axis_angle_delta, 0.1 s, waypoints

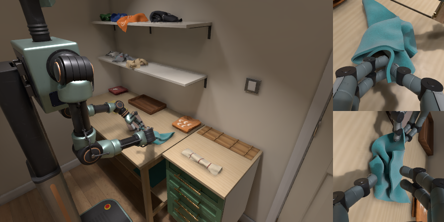R 456 -80 101, 46 67 -59, 60 26 76, 34, tips 0 -26 145, 12 25 146, -12 25 147. L 495 53 67, 36 -59 -72, -85 -52 0, 0, tips 0 8 143, 12 -8 145, -12 -7 145. Base. Camera -109 -893 816, 59 65 -48, 73 -68 -3

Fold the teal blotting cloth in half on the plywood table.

right position: 0.0 0.1 -0.1; rotation: -0.42 -0.66 0.63 0.6; gripper: 3.4; thumb: 0.0 0.0 0.0; index: 0.0 0.0 0.0; middle: 0.0 0.0 0.0
left position: 0.0 0.1 0.5; rotation: -0.91 -0.40 -0.04 0.5; thumb: 0.0 -2.0 -1.2; index: 0.0 1.7 -0.8; middle: 0.0 1.7 -0.8
base: 0.0 0.0 0.0
